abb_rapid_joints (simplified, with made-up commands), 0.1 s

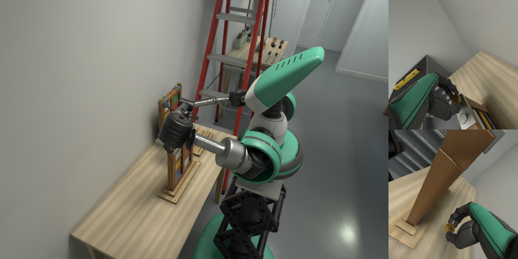R joints 61 37 -73 76 100 -63 -67, 498 -106 154, 2 -1 -100, -4 100 -1, 18, tips 15 30 125, 24 64 126, 6 62 125, -9 41 57, -21 41 52. L joints 117 24 -115 108 98 -107 163, 399 124 344, 0 1 -100, -4 -100 -1, 17, tips 15 -28 124, 24 -61 125, 6 -61 125, -10 -43 56, -22 -42 51. Torso joints 365. Base. Camera -33 886 1158, 30 -72 -62, -90 -43 5
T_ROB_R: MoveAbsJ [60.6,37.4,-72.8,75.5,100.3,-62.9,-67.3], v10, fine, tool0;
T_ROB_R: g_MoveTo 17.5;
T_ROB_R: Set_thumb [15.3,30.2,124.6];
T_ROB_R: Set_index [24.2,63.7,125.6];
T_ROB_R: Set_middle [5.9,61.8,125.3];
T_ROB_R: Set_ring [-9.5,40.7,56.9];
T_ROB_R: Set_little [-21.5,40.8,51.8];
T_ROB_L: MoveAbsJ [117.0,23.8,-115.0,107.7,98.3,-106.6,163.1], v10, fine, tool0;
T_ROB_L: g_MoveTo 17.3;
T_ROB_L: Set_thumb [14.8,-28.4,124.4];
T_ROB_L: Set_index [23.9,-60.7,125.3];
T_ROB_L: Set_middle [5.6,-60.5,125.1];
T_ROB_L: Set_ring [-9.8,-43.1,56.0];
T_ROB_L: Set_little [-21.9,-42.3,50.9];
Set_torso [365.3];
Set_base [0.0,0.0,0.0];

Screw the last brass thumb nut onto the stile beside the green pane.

T_ROB_R: MoveAbsJ [64.2,39.5,-71.0,80.1,102.1,-69.2,-66.1], v300, fine, tool0;
T_ROB_R: g_MoveTo 2.5;
T_ROB_R: Set_thumb [17.4,51.1,117.6];
T_ROB_R: Set_index [22.0,52.0,121.7];
T_ROB_R: Set_middle [5.6,52.9,121.4];
T_ROB_R: Set_ring [-10.5,41.6,56.3];
T_ROB_R: Set_little [-21.4,41.5,51.3];
T_ROB_L: g_MoveTo 2.3;
T_ROB_L: Set_thumb [16.7,-49.5,118.1];
T_ROB_L: Set_index [21.8,-49.8,121.4];
T_ROB_L: Set_middle [5.9,-50.7,121.2];
T_ROB_L: Set_ring [-9.9,-43.3,55.9];
T_ROB_L: Set_little [-21.6,-42.3,50.8];
Set_base [0.1,0.0,0.0];
